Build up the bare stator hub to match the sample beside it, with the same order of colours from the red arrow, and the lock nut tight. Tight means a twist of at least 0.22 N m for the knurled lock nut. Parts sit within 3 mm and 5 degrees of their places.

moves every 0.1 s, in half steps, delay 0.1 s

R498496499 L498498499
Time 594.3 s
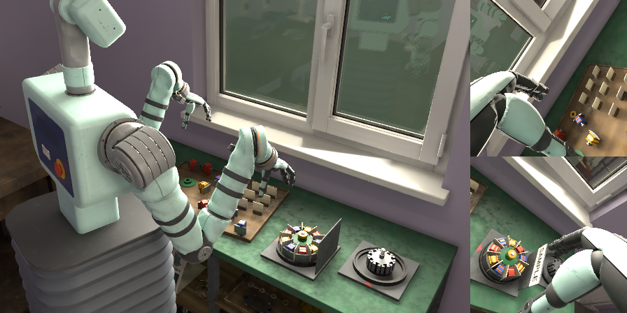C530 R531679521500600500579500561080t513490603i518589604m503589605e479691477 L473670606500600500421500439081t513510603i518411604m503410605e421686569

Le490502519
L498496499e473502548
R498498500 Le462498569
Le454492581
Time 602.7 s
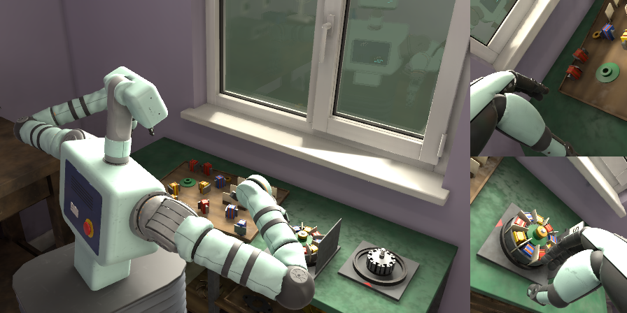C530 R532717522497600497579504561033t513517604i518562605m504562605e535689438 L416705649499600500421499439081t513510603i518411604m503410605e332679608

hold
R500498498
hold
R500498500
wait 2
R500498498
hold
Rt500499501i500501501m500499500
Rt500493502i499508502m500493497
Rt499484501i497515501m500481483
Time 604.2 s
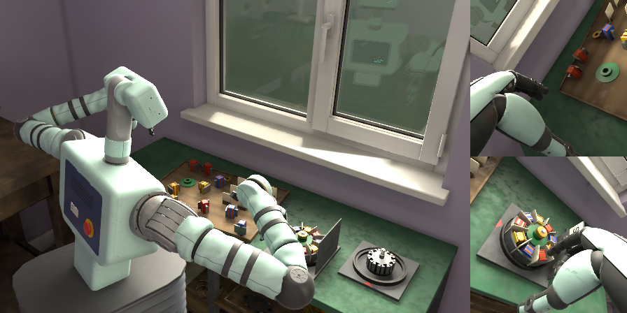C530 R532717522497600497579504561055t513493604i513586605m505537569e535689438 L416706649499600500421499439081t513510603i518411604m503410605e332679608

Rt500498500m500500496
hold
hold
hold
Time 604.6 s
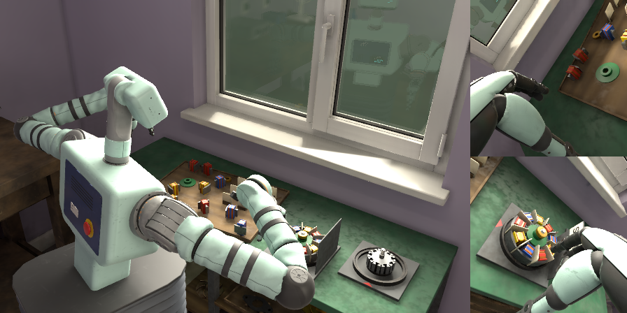C530 R532717522497600497579504561060t512490603i513589604m505537562e535689438 L416706649499600500421499439081t513510603i518411604m503410605e332679608

R498498500500498500500
R492502516501490506500
R479504547501478514500e514516540
R460504580503462522500e524516570
R437502612505446528500e527518600
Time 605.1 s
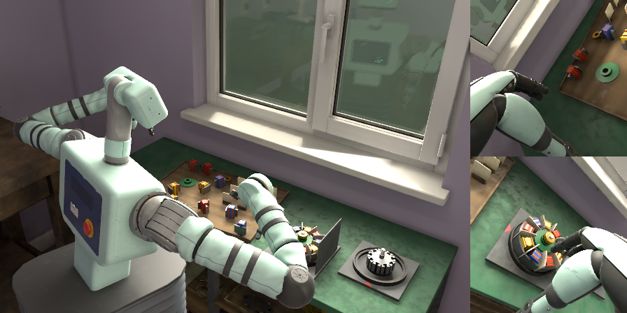C530 R528718529490599497571509570060t512490603i513589604m505537562e538692447 L416705649499600500421499439081t513510603i518411604m503410605e332680608

R411492638507430529500e524512630
R382480655511416528500e516496657
R356470659516408523500e502476675
R338466654518406514500e484454683
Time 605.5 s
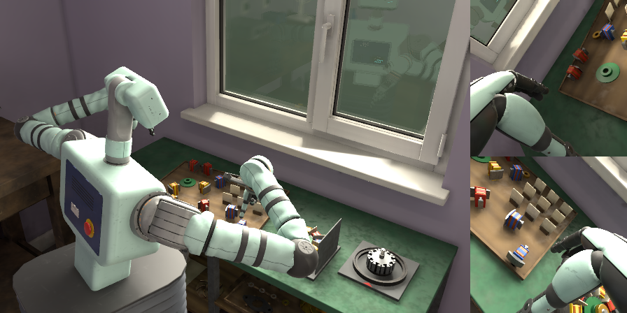C530 R506717560472596490520516597060t512490603i513589604m505537562e541690481 L416706649499600500421499439081t513510603i518411604m503410605e332679608

R327468640520410505500e461434683
R328478621524418496500e439422668
R344488601524428488500e421418645
R368498580525440484500e412420619
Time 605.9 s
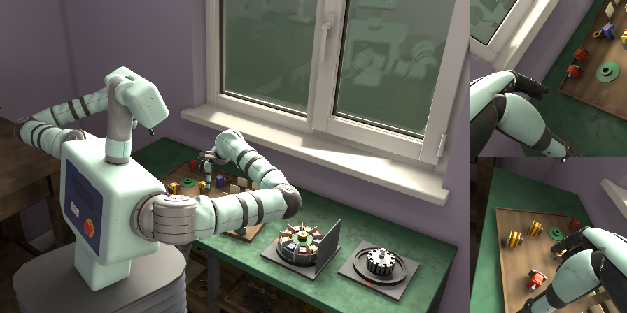C530 R470712590480597486456504590060t512490603i513589604m505537562e529673518 L416706650499600500421499439081t513510603i518411604m503410605e332680607

R394506563524452482500e415430589
R421508548522466482500e425446564
R449506533519478485500e443466543
R474502519512488491500e467480523
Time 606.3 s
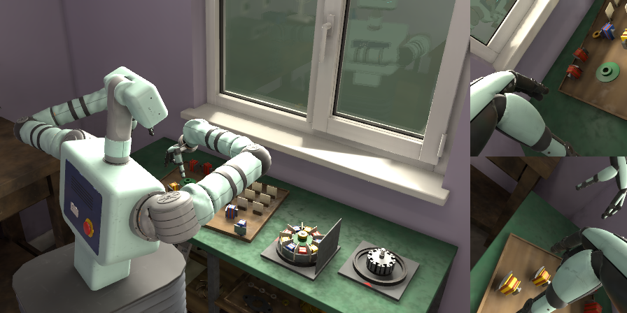C530 R450714604497600496430501571060t512490603i513589604m505537562e513661533 L416706649499600500421499439081t513510603i518411604m503410605e332679608

hold
R500498498502498500500
hold
hold
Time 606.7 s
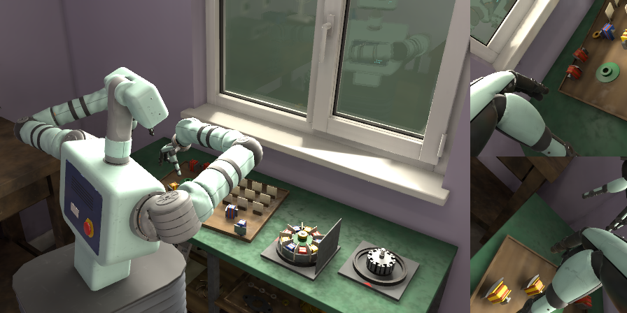C530 R448714605500600499427500568060t512490603i513589604m505537562e511660534 L416706649499600500421499439081t513510603i518411604m503410605e332680608

hold
hold
R499496496
hold
R499496496
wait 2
R499510496t500503501i500497501
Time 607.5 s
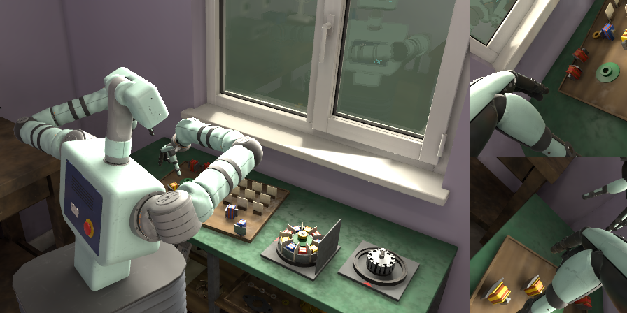C530 R448714605500600500427500568060t512490603i513589604m505537562e511660534 L416706649499600500421499439081t513510603i518411604m503410605e332680608

R499524496t500508501i500491501
R499528496t500511501i500489501
R501528498t500512500i500488500
R501528498501502498500t500511500i500488500
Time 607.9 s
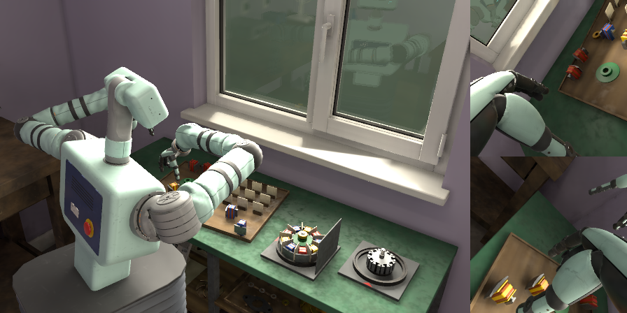C530 R448721605500600500427500568043t513501605i513577605m505537562e511663535 L416706649499600500421499439081t513510603i518411604m503410605e332680608

R499528496t500511500i500487500
R499528496t500513500i500489500
R499526496t500508500i500494500
R500514498t500499500i500499500
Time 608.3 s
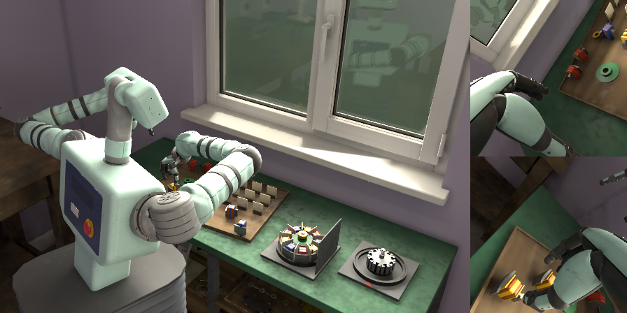C530 R448727605501600500427500569024t513514605i513564605m505537562e511667535 L416706649499600500421499439081t513510603i518411604m503410605e332680608

Rt500501500i500498500
Rt500504499i500494499
Rt501516497i501484497m500500498
R501500496t500502500i499500500m500500501
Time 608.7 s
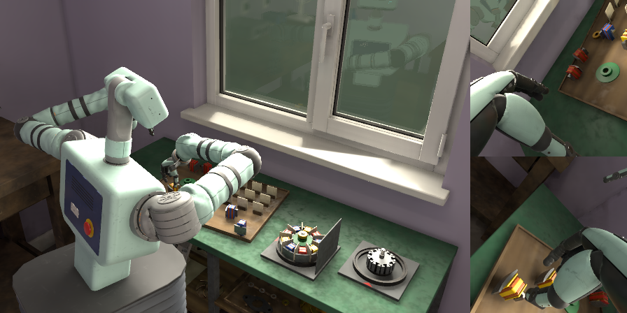C530 R448728605501600500427500569016t513518604i513557604m505537562e511668535 L416706649499600500421499439081t513510603i518411604m503410605e332680608

R501516496500504500500i499505501m500500501
R499534494500506502500
R499542494500508502500
R499540494500508500500t500499500i500501500e491514504
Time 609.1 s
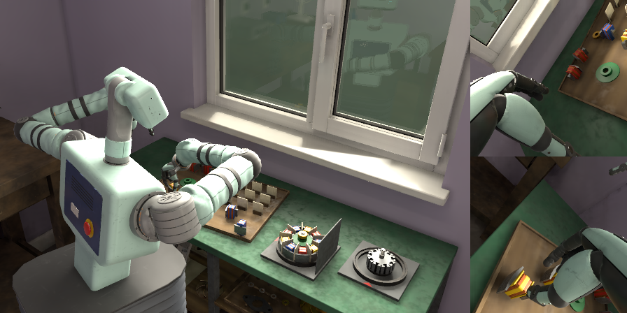C530 R448735605500600500430500572020t513517605i512562605m505537563e511671535 L416706649499600500421499439081t513510603i518411604m503410605e332680608

R499536496
R499530496502502500500t500502500i500499500
R499522496t501507499i501494499m500500499
R500512498t500502500i500498500m500499500
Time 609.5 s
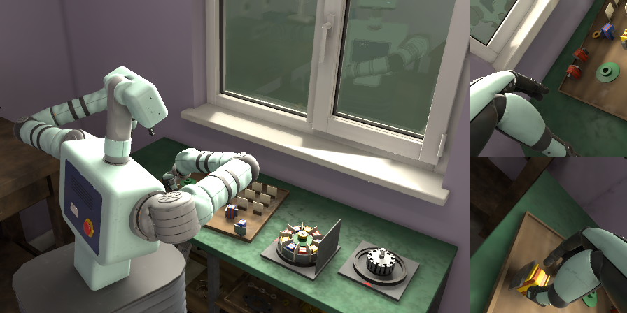C530 R448742605500600500432500573017t513518604i513560605m505537562e509674536 L416706649499600500421499439081t513510603i518411604m503410605e332679608

R500504498t500504500i500495500m500499500
Rt500503500m500500501
Ri500496500m500501500
Rt500504500i500501500
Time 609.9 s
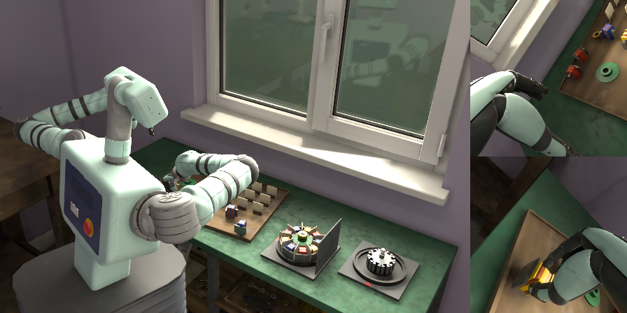C530 R448743605500600500432500573011t513523604i513557605m505536563e509675536 L416706649499600500421499439081t513510603i518411604m503410605e332679608

Ri500501500
Rt500503500
Rt500504499i500494499
Rt501513496i502484496m500500498
R500494498t502522491i504475491m500500497
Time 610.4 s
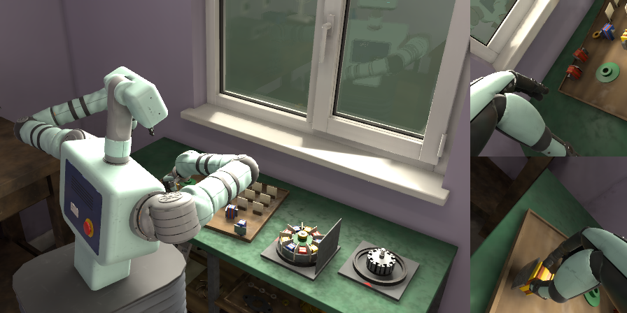C530 R448743605500600500432500573009t513525604i513557605m505537562e509675536 L416706649499600500421499439081t513510603i518411604m503410605e332679608

R500482498t502524490i504475490
R499464496t502525489i502475489m500500497
R499444496t505524490
R503428495m500500497
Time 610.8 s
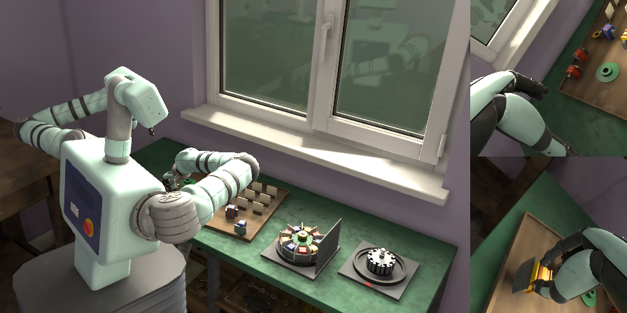C530 R448738605500600500432500573007t510527604i515555605m505537559e510670535 L416706649499600500421499439081t513510603i518411604m503410605e332679607

R516424490500504500500t507524490
R533430482500508500500
R557448471498512500500m500500498
R575464463498516500500e550462452
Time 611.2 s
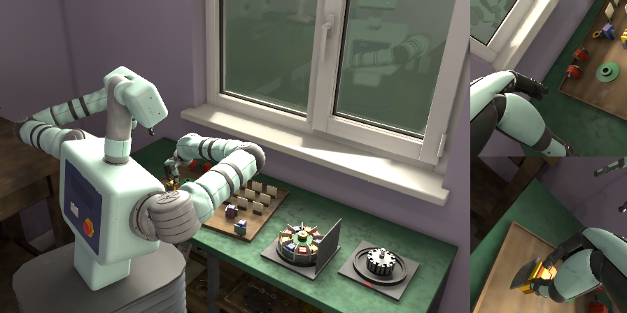C530 R453723602500600501435500576007t515526604i513555605m505537556e517660530 L416706649500600500421499439081t513510603i518411604m503410605e332679608

R588480457500520500500
R594492454500522500500t501525490m500500498
R595498452498520500500
R598498453498520500500
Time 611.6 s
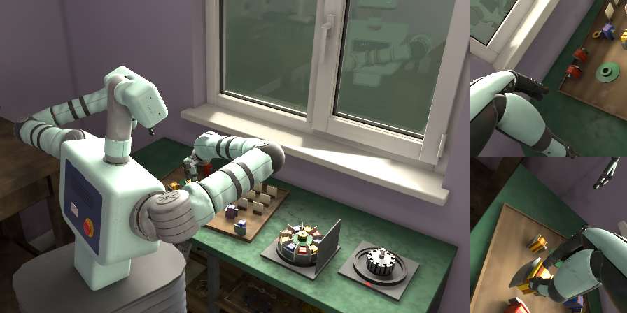C530 R472720594500600501447499585007t515526604i513555605m505537554e529655516 L416706649500600500421499439081t513510603i518411604m503410605e332679607

R598498453500522498500
R596500453500522498500
R595500452498522500500
R597498451498522500500e526492430
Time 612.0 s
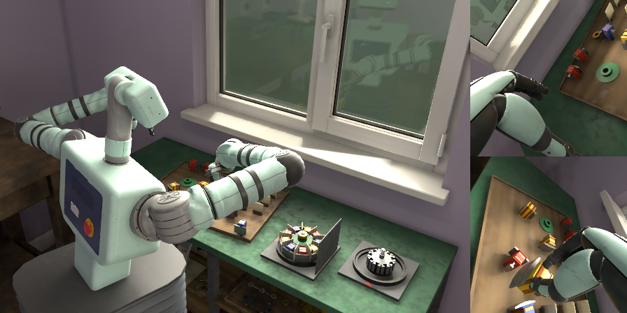C530 R494720584500600501462499592007t515526604i513555605m505537553e538654499 L416706649500600500421499439081t513510603i518411604m503410605e332679607

R598498453498522499500
R594496454500522500500
R594496454500520500500
R596498453500520498500
